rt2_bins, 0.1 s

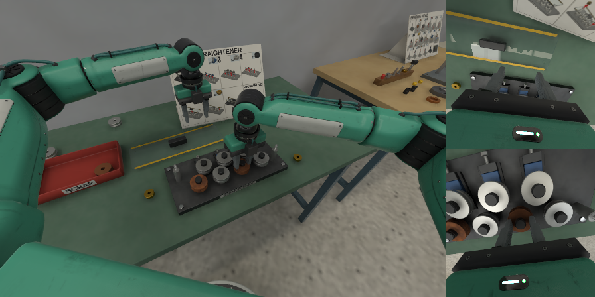R 516 27 68, 0 0 -100, 59 -81 0, 34. L 646 214 133, -1 0 -100, 60 -80 0, 62. Camera 135 16 527, 68 13 -72, 19 -98 0

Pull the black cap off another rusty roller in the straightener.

0 128 128 128 128 128 128 237 128 128 128 128 128 128 111
